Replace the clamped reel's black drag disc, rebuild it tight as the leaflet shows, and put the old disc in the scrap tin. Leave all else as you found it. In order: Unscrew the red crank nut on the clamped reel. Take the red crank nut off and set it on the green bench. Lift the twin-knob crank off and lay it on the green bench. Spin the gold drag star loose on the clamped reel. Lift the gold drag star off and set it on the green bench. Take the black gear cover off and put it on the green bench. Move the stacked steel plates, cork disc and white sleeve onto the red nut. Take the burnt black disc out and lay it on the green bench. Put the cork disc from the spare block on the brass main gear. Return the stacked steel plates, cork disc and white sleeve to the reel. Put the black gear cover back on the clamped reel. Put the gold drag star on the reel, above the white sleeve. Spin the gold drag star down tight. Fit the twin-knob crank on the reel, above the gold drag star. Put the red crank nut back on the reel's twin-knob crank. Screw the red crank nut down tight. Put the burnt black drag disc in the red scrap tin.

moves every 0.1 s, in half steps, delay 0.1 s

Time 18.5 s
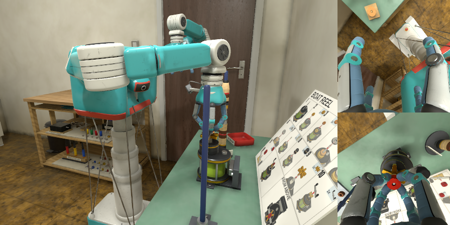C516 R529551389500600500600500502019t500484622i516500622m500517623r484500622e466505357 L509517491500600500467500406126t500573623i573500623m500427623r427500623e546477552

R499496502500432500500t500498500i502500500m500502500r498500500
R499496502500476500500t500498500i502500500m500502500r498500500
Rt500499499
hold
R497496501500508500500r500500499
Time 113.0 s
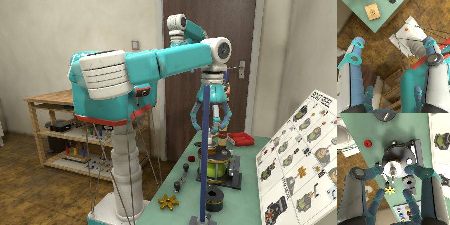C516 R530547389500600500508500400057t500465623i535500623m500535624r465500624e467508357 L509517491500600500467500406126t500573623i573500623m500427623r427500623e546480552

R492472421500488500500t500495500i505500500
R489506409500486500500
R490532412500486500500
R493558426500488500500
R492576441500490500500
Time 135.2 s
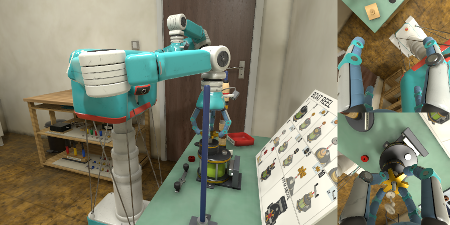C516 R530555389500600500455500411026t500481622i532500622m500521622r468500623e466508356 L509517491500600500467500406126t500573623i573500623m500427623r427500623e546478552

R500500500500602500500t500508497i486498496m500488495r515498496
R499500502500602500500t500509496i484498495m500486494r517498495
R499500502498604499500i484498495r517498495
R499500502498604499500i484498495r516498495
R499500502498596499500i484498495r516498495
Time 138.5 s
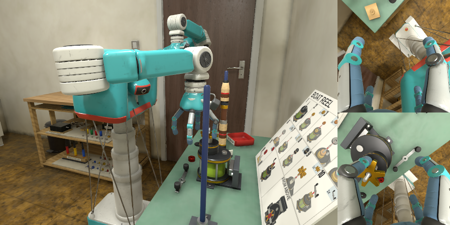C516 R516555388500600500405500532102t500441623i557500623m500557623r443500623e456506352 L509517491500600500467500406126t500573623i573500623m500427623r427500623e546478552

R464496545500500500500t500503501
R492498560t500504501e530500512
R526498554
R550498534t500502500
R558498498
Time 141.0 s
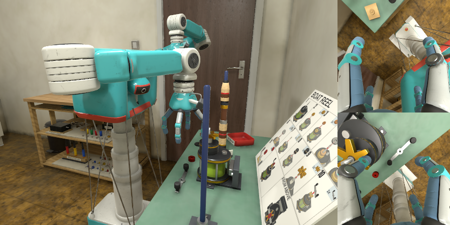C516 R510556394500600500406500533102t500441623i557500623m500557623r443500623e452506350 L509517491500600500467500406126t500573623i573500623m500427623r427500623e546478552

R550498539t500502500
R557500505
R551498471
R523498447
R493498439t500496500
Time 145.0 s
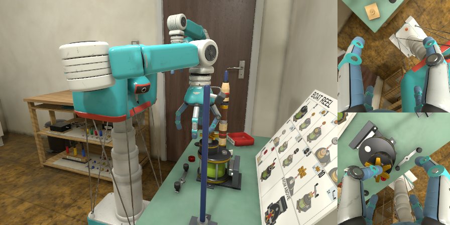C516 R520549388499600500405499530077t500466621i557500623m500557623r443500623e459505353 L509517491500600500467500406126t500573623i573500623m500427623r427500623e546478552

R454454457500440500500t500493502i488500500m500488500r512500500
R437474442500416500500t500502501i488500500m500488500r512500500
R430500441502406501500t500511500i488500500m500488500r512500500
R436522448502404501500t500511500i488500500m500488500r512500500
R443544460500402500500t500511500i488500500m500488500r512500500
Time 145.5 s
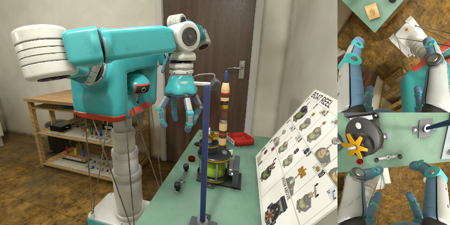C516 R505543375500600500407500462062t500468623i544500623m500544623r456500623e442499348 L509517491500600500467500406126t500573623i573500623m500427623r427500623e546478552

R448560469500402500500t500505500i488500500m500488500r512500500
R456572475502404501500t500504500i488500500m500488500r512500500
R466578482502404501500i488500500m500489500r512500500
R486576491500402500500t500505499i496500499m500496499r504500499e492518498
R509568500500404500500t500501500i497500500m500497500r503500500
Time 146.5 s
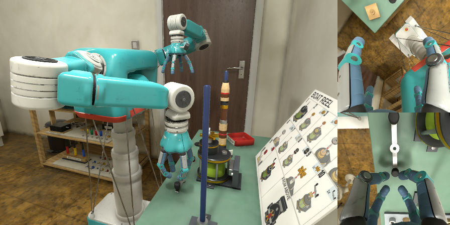C516 R504578370500600500542500409028t500480622i521500622m500522622r479500622e437512347 L509518491500600500467500406126t500573623i573500623m500427623r427500623e546478552

hold
R498498499
hold
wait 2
R500510500
R498524499500502500500
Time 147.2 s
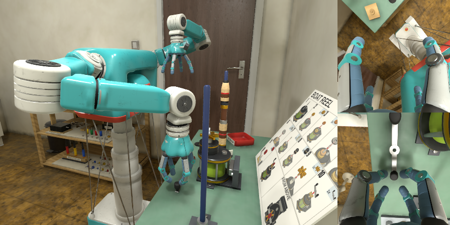C516 R505580370499600500544500410034t500476623i524500623m500524623r477500623e438513347 L509517491500600500467500406126t500573623i573500623m500427623r427500623e546478552

R497528501500504500500
R497522501t500505500i496500500m500495500r504500500
R497512501
R500504500t500506500i495500500m500494500r505500500
Rt500506500i495500500m500494500r505500500
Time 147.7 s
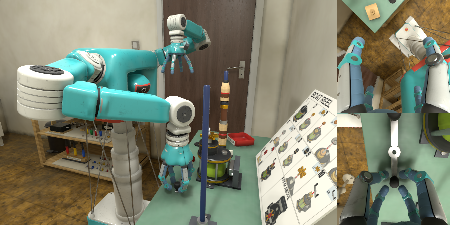C516 R504586370499600500542500409028t500479623i522500623m500521624r479500623e438516347 L509517491500600500467500406126t500573623i573500623m500427623r427500623e546478552

Rt500506500i495500500m500494500r505500500
Rt500506500i495500500m500494500r505500500
Rt500506500i495500500m500494500r505500500
Rt500501499i495500500m500498499r505500500
Rt500500499i495500500r505500500
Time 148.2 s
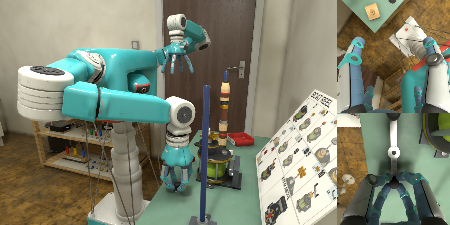C516 R505586370499600500542500409015t500487624i515500623m500515624r485500623e438517347 L509517491500600500467500406126t500573623i573500623m500427623r427500623e546478552

Rt500507497i494500497m500490496r506500497
Rt500516492i482500489m500478488r518500489
Rt500523486i472500479m500469479r528500479
Rt500523484i470500477m500467475r529500477
Rt500523485i471500478m500468476r529500478
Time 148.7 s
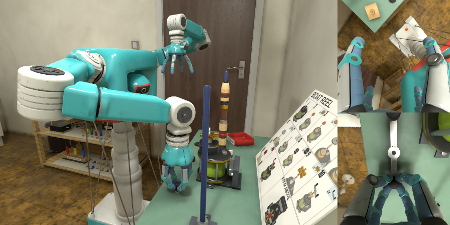C516 R505586370499600500542500409011t500489623i513500623m500513624r488500623e438517347 L509517491500600500467500406126t500573623i573500623m500427623r427500623e546478552

Rr528500479
R497494501
R497476501
R496452503
R492430507
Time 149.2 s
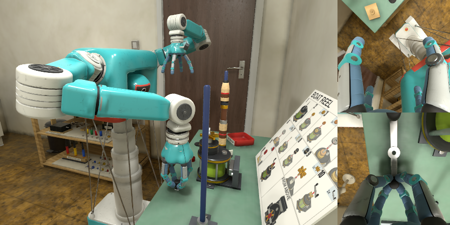C516 R504583370500600500542500409011t500489623i513500623m500513623r488500622e438516347 L509517491500600500467500406126t500573623i573500623m500427623r427500623e546478552

R488412512500498500500
R489402515
R495402515500498500500
R513404515500498500500
R533408511500498500500
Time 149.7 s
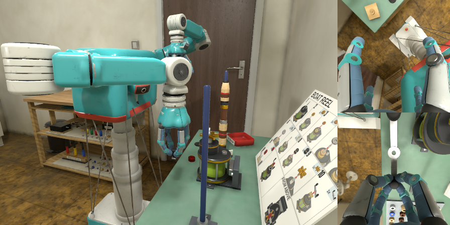C516 R503559373500600500544500410011t500489623i513500623m500513623r488500622e436505346 L509517491500600500467500406126t500573623i573500623m500427623r427500623e546478552

R551416508500498500500
R566428509500496500500e569486517
R576450513
R576472513
R553498509500498500500
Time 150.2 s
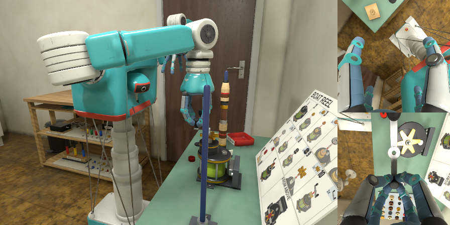C516 R520541376500600500546500411011t500489623i513500623m500513623r488500622e451501350 L509517491500600500467500406126t500573623i573500623m500427623r427500623e546477552

R529514505
R508514502
hold
hold
hold
hold
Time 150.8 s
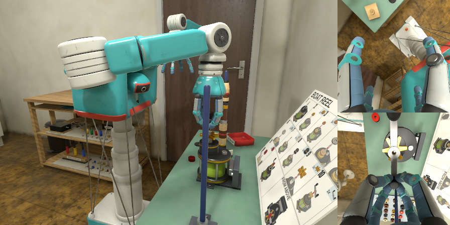C516 R526543377500600500547500412011t500489623i513500623m500513623r488500622e459503353 L509517491500600500467500406126t500573623i573500623m500427623r427500623e546477552

hold
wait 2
R500504500
R502510501
R502512501
R499512502
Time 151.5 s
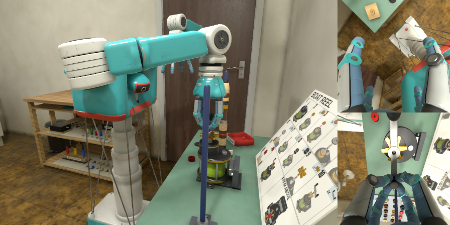C516 R526544377500600500547500412011t500489623i513500623m500513623r488500622e459504353 L509517491500600500467500406126t500573623i573500623m500427623r427500623e546477552

R497516501
R497518501
R497512501
hold
hold
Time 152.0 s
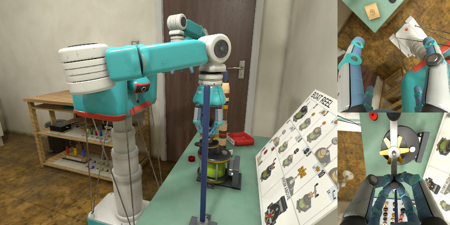C516 R526549377500600500547500412011t500489623i513500623m500513623r488500622e459506353 L509517491500600500467500406126t500573623i573500623m500427623r427500623e546477552

hold
R500498500t500512494i484500491m500482491r516500491
Rt500501500i499500500m500499500r501500500
Rt500499500i501500500m500501500r499500500
Rt500498499i502500499m500502499r498500499
Rt500497499i503500499m500503499r497500499
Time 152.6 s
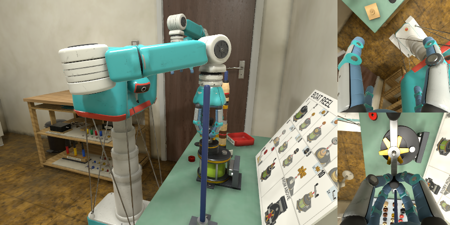C516 R526549377500600500547500412014t500487624i514500623m500515625r486500623e459506353 L509517491500600500467500406126t500573623i573500623m500427623r427500623e546477552

Rt500492499i508500499m500507499r492500499
Rt500489499i510500500m500509499r490500500
Rt500492500i507500501m500507500r493500501
Rm500504500
hold
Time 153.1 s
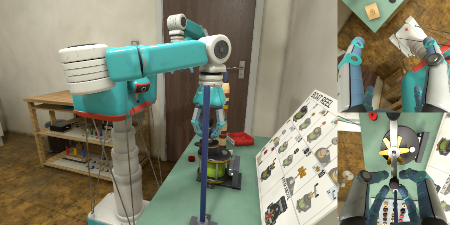C516 R526549377500600500547500412032t500477622i523500623m500523623r478500623e459506353 L509517491500600500467500406126t500573623i573500623m500427623r427500623e546477552

hold
hold
hold
R497474501
R495450506500496500500t500499500i501500500m500501500r498500500
R476442528500480500500
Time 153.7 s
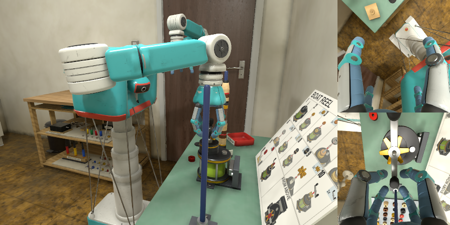C516 R526547377500600500547500412035t500476623i524500623m500524623r476500623e459505353 L509517491500600500467500406126t500573623i573500623m500427623r427500623e546477552

R453452553500460500500
R443486570500446500500
R444520582500438500500
R451546581502436501500
R462562577502438501500
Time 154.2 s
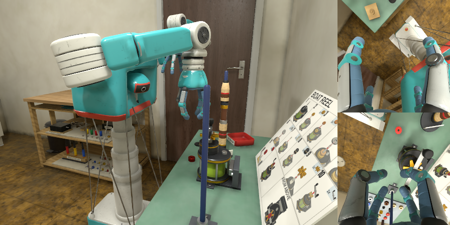C516 R515541392500600499577499437037t500475623i525500623m500525623r475500623e457502352 L509517491500600500467500406126t500573623i573500623m500427623r427500623e546477552

R472572573502438501500
R484578568502436501500
R506586554500434500500
R526590539500436500500
R539586525500442500500
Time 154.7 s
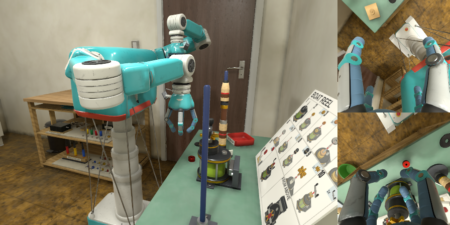C516 R510563410500600500600500493037t500475623i525500623m500525623r475500623e464515356 L509517491500600500467500406126t500573623i573500623m500427623r427500623e546477552

R543582516500450500500
R532564508500468500500
R514546504501484498500
R504522502501494498500
R500504500
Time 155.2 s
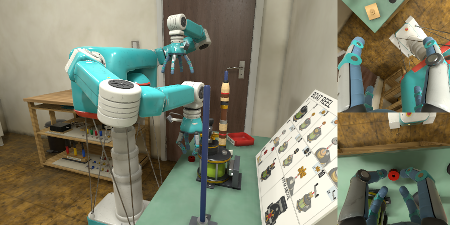C516 R519583414500600500595500531037t500475623i525500623m500525623r475500623e470526362 L509517491500600500467500406126t500573623i573500623m500427623r427500623e546477552

hold
R498496499500500500500
R497498501
R498508499
R498518499
R498522499
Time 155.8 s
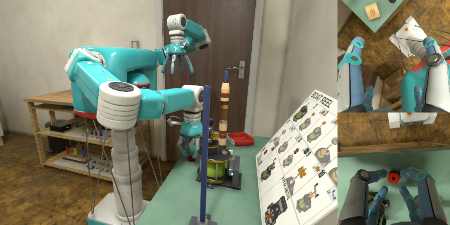C516 R520586414500600500595500532037t500475623i525500623m500525623r475500623e470527362 L509517491500600500467500406126t500573623i573500623m500427623r427500623e546477552

R500518500t500504500i495500500m500496500r505500500
R500510500t500505500m500495500
Ri494500500m500495500r505500500
Rt500505500i494500500m500495500r506500500
Rt500505500i494500500m500495500r506500500
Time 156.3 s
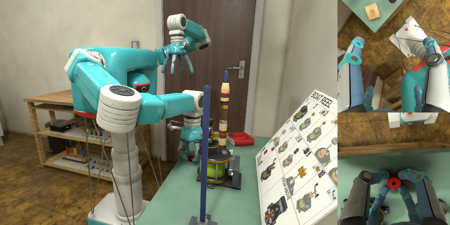C516 R520589414500600500595500532028t500480623i520500623m500521623r479500623e469529363 L509517491500600500467500406126t500573623i573500623m500427623r427500623e546477552

Ri494500500m500495500r506500500
Rt500501500i498500499m500498499r502500499
Rt500506497i489500494m500490495r511500494
Rt500512493i481500489m500482490r519500489
Rt500516491i476500486m500477487r524500486
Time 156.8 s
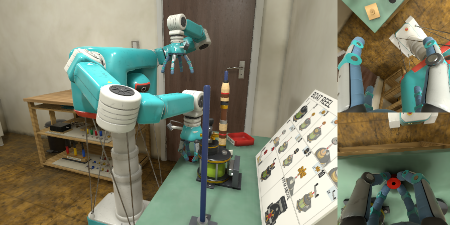C516 R520589414500600500595500532021t500483623i517500623m500518623r482500623e469529363 L509517491500600500467500406126t500573623i573500623m500427623r427500623e546477552

Rt500514492m500478488r523500487
R497494501
R497474501
R493448501
R478424499500504500500
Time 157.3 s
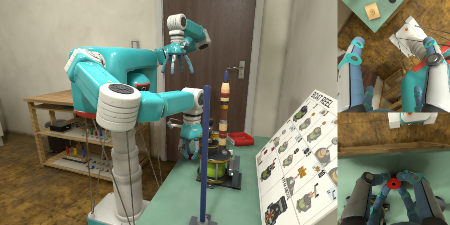C516 R519586414500600500595500532020t500484622i516500623m500517623r483500623e470528362 L509517491500600500467500406126t500573623i573500623m500427623r427500623e546477552

R466410493500508500500
R468406474500508500500
R475406455500510500500
R484406444500510500500
R495408440499510502500
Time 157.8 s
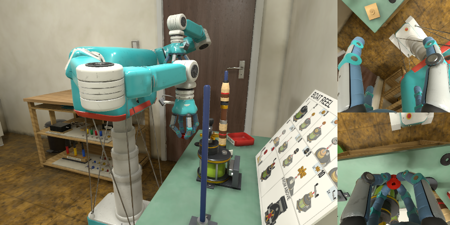C516 R512562407500600500597500524020t500484622i516500623m500517623r483500623e463515356 L509517491500600500467500406126t500573623i573500623m500427623r427500623e546477552

R517416440499510502500
R541426440500510500500
R567450452500510500500
R580476465499508502500
R564502477498506499500
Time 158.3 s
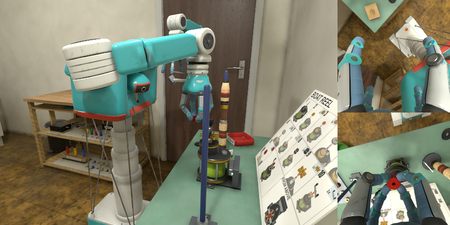C516 R522543392500600501599500515020t500484622i516500623m500517623r483500623e461504354 L509517491500600500467500406126t500573623i573500623m500427623r427500623e546477552

R535518487
R511514494
R502504501
hold
hold
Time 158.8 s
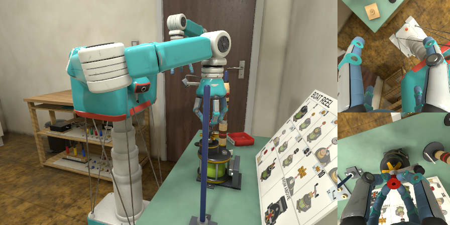C516 R530546389500600500599500514020t500484622i516500623m500517623r483500623e466505357 L509517491500600500467500406126t500573623i573500623m500427623r427500623e546477552

R496502498500508500500
R496506498500518500500
R497508501500534500500
R499506502500544500500
R499504502500512500500
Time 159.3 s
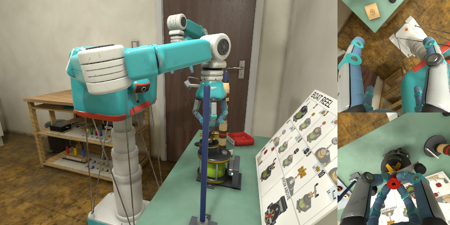C516 R529548389500600500600500494020t500484622i516500623m500517623r483500623e466506357 L509517491500600500467500406126t500573623i573500623m500427623r427500623e546477552

R497504501500470500500
R497506501500452500500
R498504499500448500500
R498502499500448500500
R497502501500452500500
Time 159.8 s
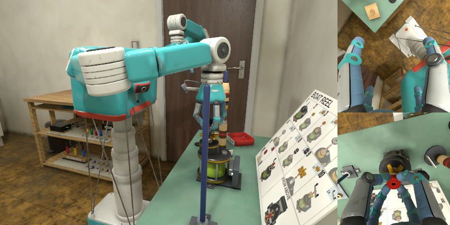C516 R529550389500600500597500525020t500484622i516500623m500517622r483500623e466507357 L509517491500600500467500406126t500573623i573500623m500427623r427500623e546477552

R498500499500470500500
hold
hold
R498500499500546500500
R498500499498596499500
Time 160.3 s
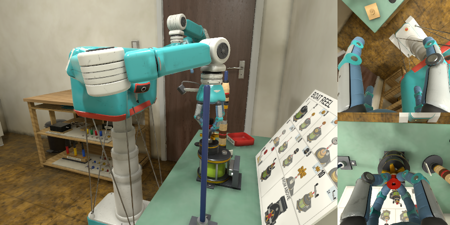C516 R529550389500600500593500536020t500484622i516500623m500517623r483500623e466507357 L509517491500600500467500406126t500573623i573500623m500427623r427500623e546477552

R498500499498614499500
R498500499498618499500
R498500499500618500500
R498500499500618500500e498494499
R498500499498616499500
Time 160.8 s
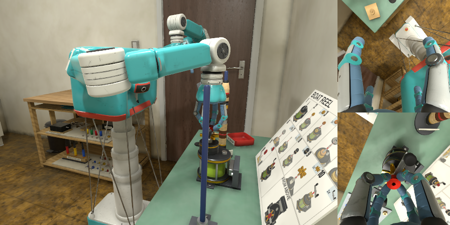C516 R529550389500600500576500435020t500484622i516500623m500517623r483500623e466508357 L509517491500600500467500406126t500573623i573500623m500427623r427500623e546477552

R498500499498618499500
R498500499498618499500
R498500499498618499500
R496500498498618499500
R496500498501618498500
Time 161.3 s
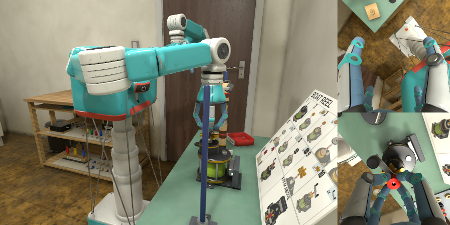C516 R530550389500600500475500403020t500484622i516500623m500517623r483500623e466507357 L509517491500600500467500406126t500573623i573500623m500427623r427500623e546477552

R496500500501618498500
R496500500498618499500
R497500501497618501500
R497500501500618500500
R497500501500620500500e497494496
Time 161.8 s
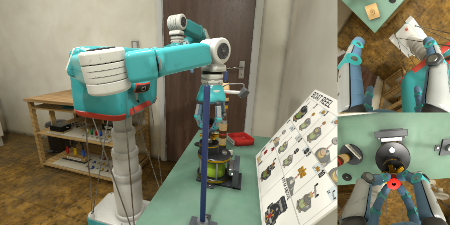C516 R530550389500600500402500479020t500484622i516500623m500517623r483500623e466507357 L509517491500600500467500406126t500573623i573500623m500427623r427500623e546477552

R497500501498618499500
R497498501498616499500
R497500501500618500500
R497500501500618500500
R497500501498618499500
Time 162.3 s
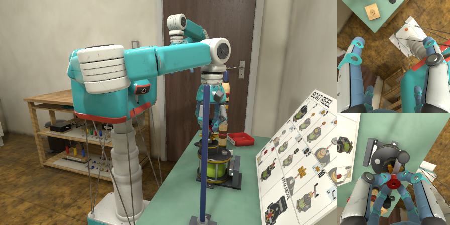C516 R529550389500600500439500579020t500484622i516500623m500517623r483500623e466506356 L509517491500600500467500406126t500573623i573500623m500427623r427500623e546478552

R497500501498616499500
R499500502498616499500t500510495i483500491m500483492r517500492
R499500502500618500500t500504499i494500498m500494498r506500498
R500500500500610500500t500499500i501500500m500501500r499500500
R498500499500568500500t500498500i502500500m500502500r498500500
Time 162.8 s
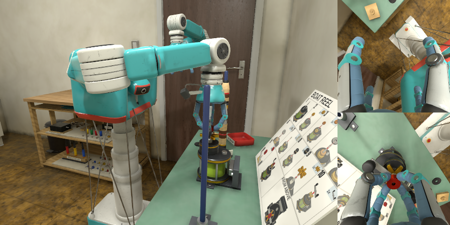C516 R529550389500600500543500590021t500483623i517500623m500518623r482500623e466506356 L509517491500600500467500406126t500573623i573500623m500427623r427500623e546478552

R497500501500524500500i502500500m500502500r498500500
Rt500499500
hold
R500496500500490500500
R500492500500450500500
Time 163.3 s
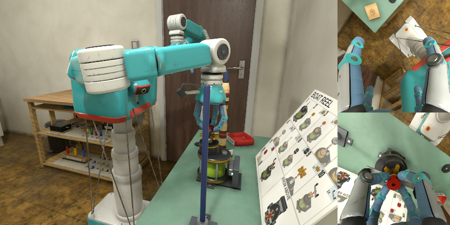C516 R529550389500600500559500581025t500481623i519500623m500520623r480500623e466506356 L509517491500600500467500406126t500573623i573500623m500427623r427500623e546478552

R499488502500406500500
R497488501500386500500
R497488501502386501500
R500492500502384501500
R500496500500384500500
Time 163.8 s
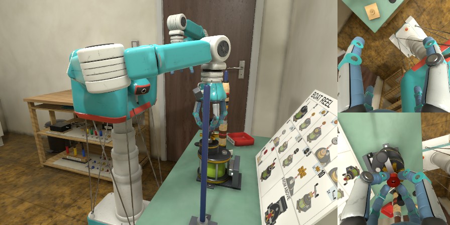C516 R529548389500600500473500596025t500481623i519500624m500520623r480500623e466506356 L509517491500600500467500406126t500573623i573500623m500427623r427500623e546478552

R497498501500382500500t500499500i502500500m500501500r499500500
R497496501502384501500
R497496501502384501500t500498501
R499498502500382500500
R500498500500382500500
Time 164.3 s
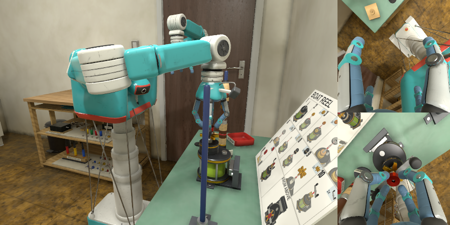C516 R529548389500600500402500518028t500480623i521500624m500521623r479500623e466506356 L509517491500600500467500406126t500573623i573500623m500427623r427500623e546478552

R498498499502382501500
R497498501502384501500
R497496501500384500500
R499496502500382500500
R500498500502384501500
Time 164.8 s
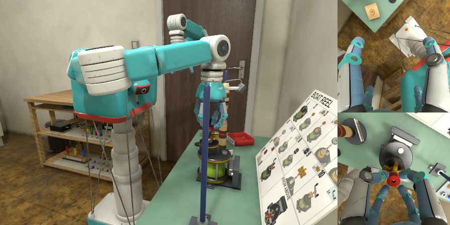C516 R529548389500600500441500420029t500479624i521500624m500521623r479500623e466507356 L509517491500600500467500406126t500573623i573500623m500427623r427500623e546478552

R498498499502382501500
R497498501500384500500
R497496501500382500500
R499498502502384501500
R500502500501382503500
